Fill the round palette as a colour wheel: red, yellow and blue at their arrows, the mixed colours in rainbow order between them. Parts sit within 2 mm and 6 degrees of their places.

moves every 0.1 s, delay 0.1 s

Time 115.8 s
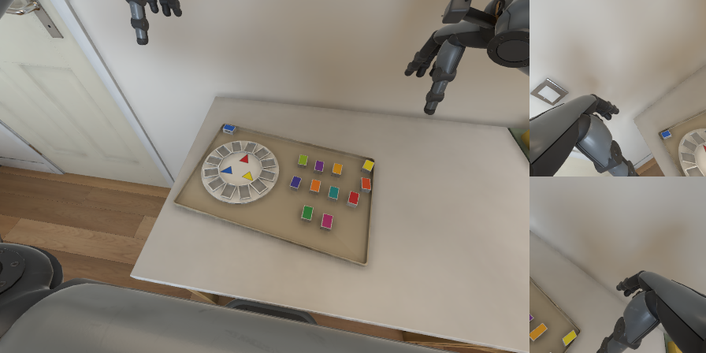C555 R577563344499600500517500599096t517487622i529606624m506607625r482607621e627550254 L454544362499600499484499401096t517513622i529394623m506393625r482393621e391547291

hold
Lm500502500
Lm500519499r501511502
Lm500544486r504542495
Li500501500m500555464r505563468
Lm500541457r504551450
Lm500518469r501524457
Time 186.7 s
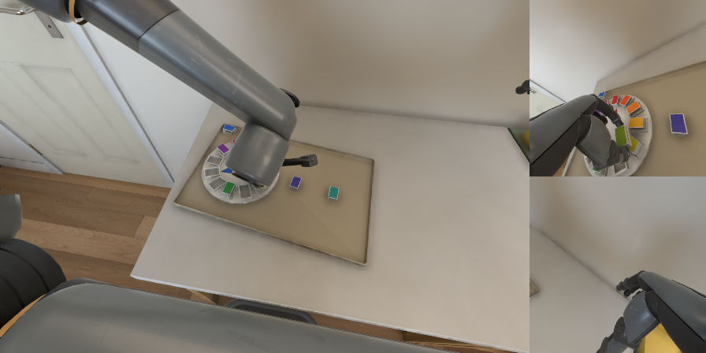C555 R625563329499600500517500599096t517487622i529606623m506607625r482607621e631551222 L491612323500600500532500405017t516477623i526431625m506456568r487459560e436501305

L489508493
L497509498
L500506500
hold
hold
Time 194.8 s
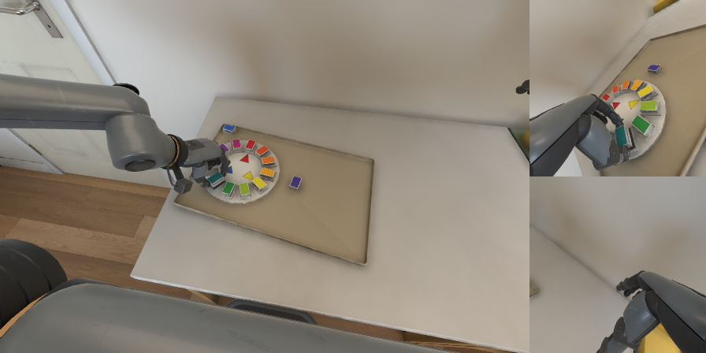C555 R625563329499600500517500599096t517487622i529606623m506607625r482607621e630551222 L470615326500600500440500420017t516477623i525432625m506455567r487458560e387520275

L500504499e500503502
L500505500e500503503
L500505500e500503503
L500505500t501496500i500504499e500502503
Lt500499500i500501500
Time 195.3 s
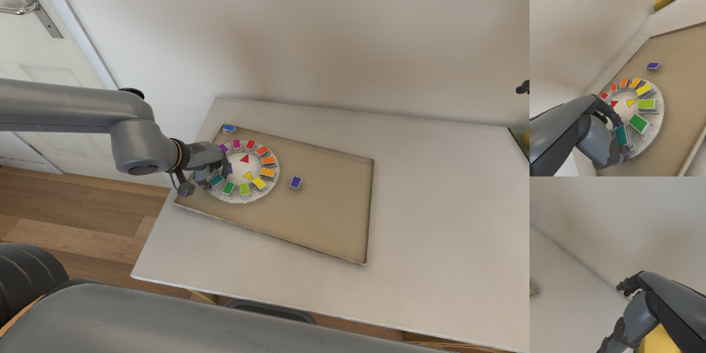C555 R625563329499600500517500599096t517487622i529606623m506607625r482607621e631551222 L470618326500600500441500420018t516477623i525432625m506455567r487458560e387522276

L500501500t500501500i500499500
Lt500501500i500498500
Lt500502500i500498500
Lt500503500i500497500
Lt500506500i500494500m500500501r500500501
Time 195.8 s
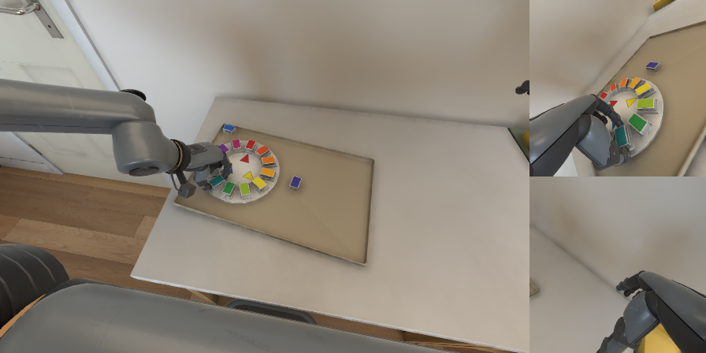C555 R625563329499600500517500599096t517487622i529606623m506607625r482607621e631551222 L470618326500600500441500420021t516480623i526429625m506455567r487458560e388522277

Lt501506500i501494500m500501504r500501504
Lt500503500i500497500m500500505r500501505
Lt501500500m500500505r500501505
L500498500t500499500m500500504r500501503
L500491500
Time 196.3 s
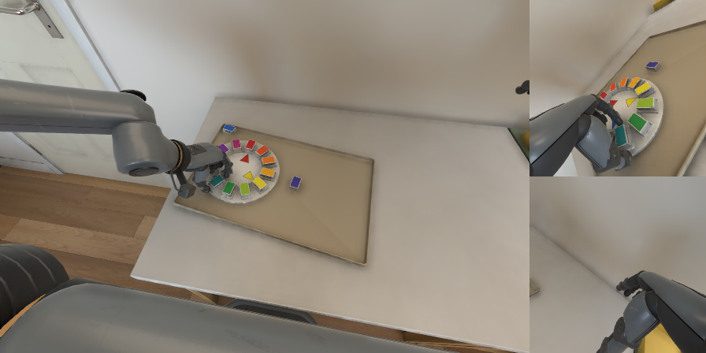C555 R625563329499600500517500599096t517487622i529606623m506607625r482607621e631551222 L470618326500600500441500420027t517484623i526424625m506456573r487459566e388522276

L501484500t500499500r500500501
L508483500500498500500e498501497
L517486499500496500500e507496512
L530492499500493500500
L540496500500490500500
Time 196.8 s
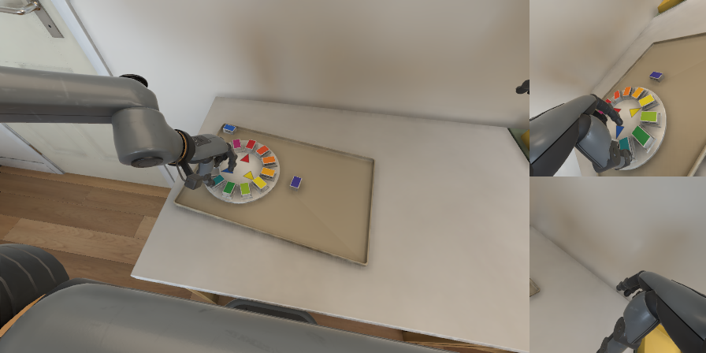C555 R625562329499600500517500599096t517487622i529606623m506607625r482607621e631551222 L478611326500600500446500416027t517483623i526424625m506456574r487459566e391520281

L547498500499489500500
L550499500500488500500
L551500499500488499500e559493547
L550500498500488499500
L548502498500488500500
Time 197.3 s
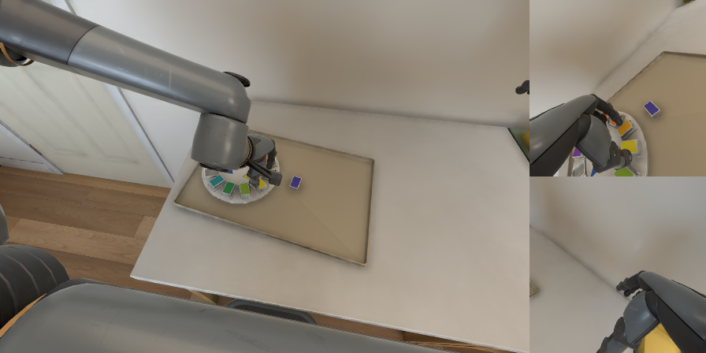C555 R625563329499600500517500599096t517487622i529606623m506607625r482607621e631551222 L504611326499600500466499406027t517483623i526424625m506456574r487459566e420515307

L544506498500489500500
L533508499500492499500
L522508499500495499500
L510504499
hold
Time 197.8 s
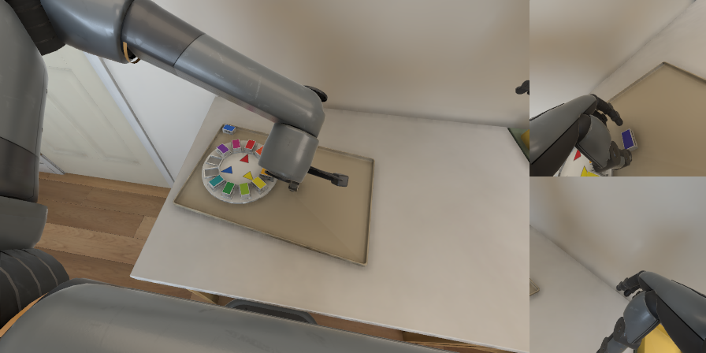C555 R625563329499600500517500599096t517487622i529606623m506607625r482607621e630551222 L520614326499600499479499402027t517483623i526424625m506456574r487459566e439519316

L500500500
hold
L499501501
L498505502
L497510502
L498512502
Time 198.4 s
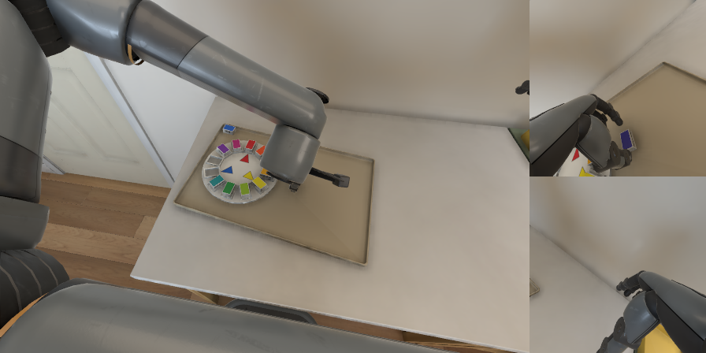C555 R625563329499600500517500599096t517487622i529606623m506607625r482607621e631551222 L519615327500600500478500402027t517483623i526424625m506456574r487459566e439521316

L499511501
L500508500
L500506500t500498500i500503500
L500504500t500495500i500505500
Li500505500
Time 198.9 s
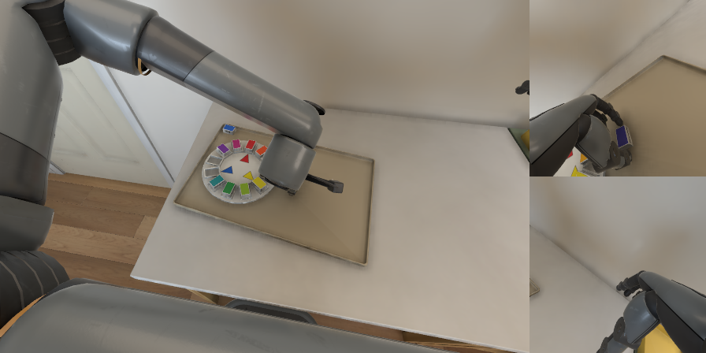C555 R625563329499600500517500599096t517487622i529606623m506607625r482607621e630551222 L519620327500600500478499402025t517482623i526426625m506456574r487459566e440523317

Lt500496500i500505500
Lt500496500i500505500
Li500506500
Lt500499500i500503500
Lt501496499i500505498m500500498r500500498
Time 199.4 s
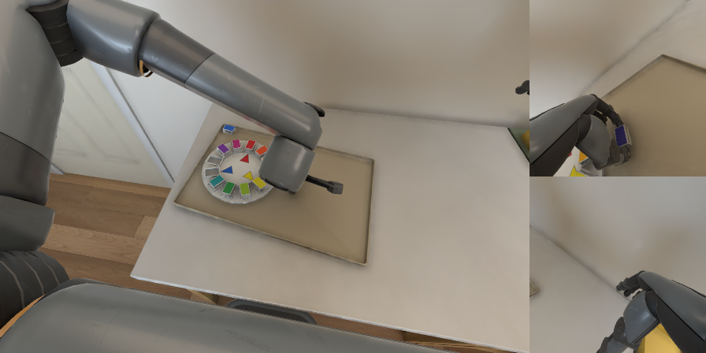C555 R625563329499600500517500599096t517487622i529606623m506607625r482607621e631551222 L519620327500600500478500402018t517478624i525431626m506456574r487459566e440523317

L500498500t501495499m500500497r500500497
L500492500t501492499i500506499m500500497
L499485500500499500500m500500497r500500497
L493481501500494500500m500500497r500500497
L485481504500487500500t501494499i500507498m500500497
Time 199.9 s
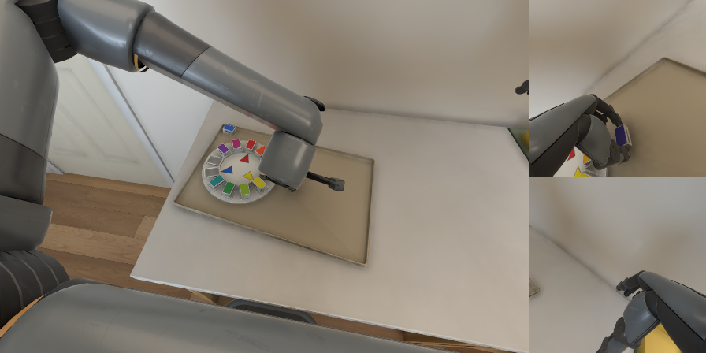C555 R625563329499600500517500599096t517487622i529606623m506607625r482607621e631551222 L519616327500600500480500402017t517477624i525431625m506456571r487459563e438520316

L474487508500477500500m500500497r500499498
L465493511500469500500e491495496
L460497513499464500500e491498497
L457499515499461500500e489502498
L455501515500461500500
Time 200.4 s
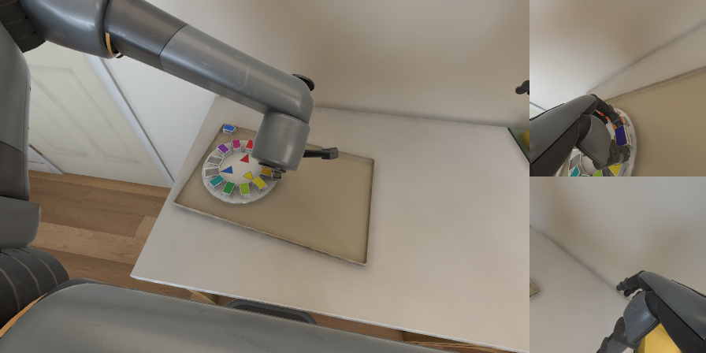C555 R625563329499600500517500599096t517487622i529606623m506607625r482607621e630551222 L502611332500600499532499405017t516477624i525432625m506456567r487458560e432518314

L455501514500461500500
L456501514500460501500
L456501514499460501500
L458502514499463500500
L461503513500466500500
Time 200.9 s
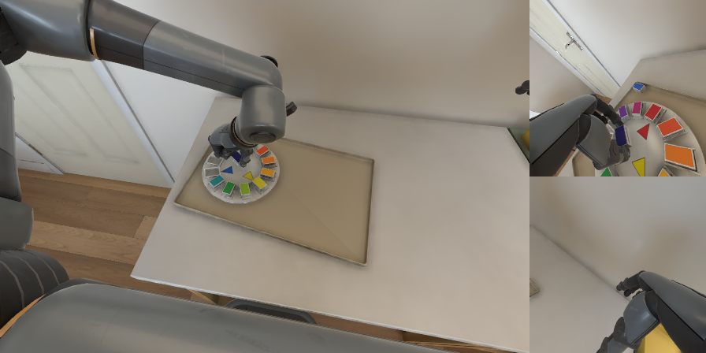C555 R625563329499600500517500599096t517487622i529606623m506607625r482607621e630551222 L477611340500600499588499452017t516477624i525432625m506456567r487458560e423522312

L470505510500474501500
L481506506500483501500
L491507503500491500500
L497508501
L500506500
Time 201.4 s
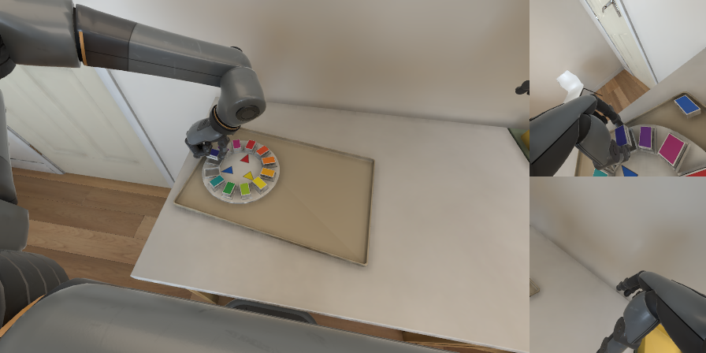C555 R625563329499600500517500599096t517487622i529606623m506607625r482607621e631551222 L466614343500600499599500486017t516477624i525432625m506456567r487458560e420526312

hold
hold
hold
L500501499500499500500
L500503499500498500500
L500504499
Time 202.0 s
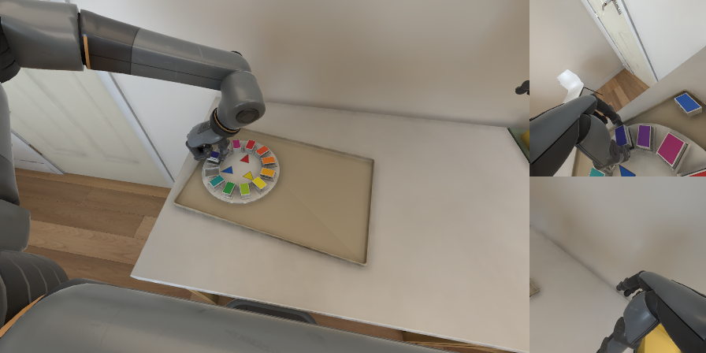C555 R625563329499600500517500599096t517487622i529606623m506607625r482607621e631551222 L466616343500600500599500487017t516477624i525432625m506456567r487458560e420527312

L500505499
L500506500
L500505500t501495499i500505499
L500503500t500498500i500502500
Lt500501500i500499500
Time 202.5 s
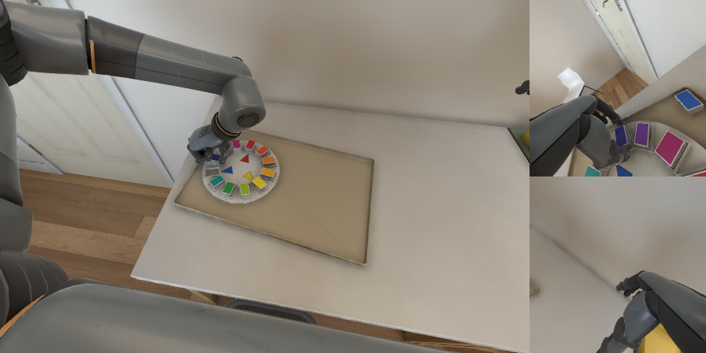C555 R625563329499600500517500599096t517487622i529606623m506607625r482607621e631551222 L466618343500600500599500488017t516478624i525432625m506456567r487458560e421528313

Lt500501500i500499500
Lt500502500i500498500
Lt500502500i500497500
Lt501506500i501493500m500500501r500500501
Li501493500m500500504r500501504
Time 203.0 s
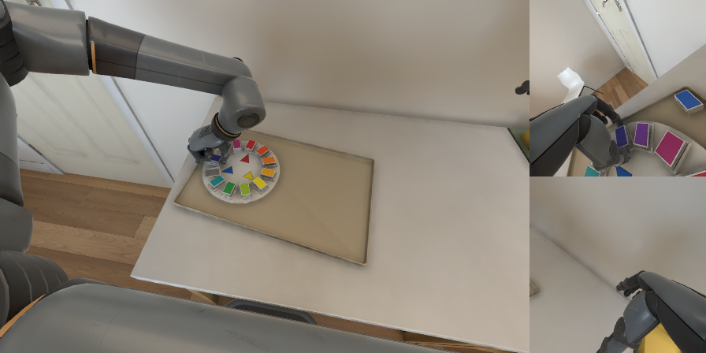C555 R625563329499600500517500599096t517487622i529606623m506607625r482607621e631551222 L466618343500600500599500488021t516480624i526429625m506456567r487458560e421528313

Li501496500m500500506r500501505
Lt500500499i500499500m500500505r500501504
L500498500t500499500i500501500m500500504r500500503
L500491500e501493498
L500483501r500500501
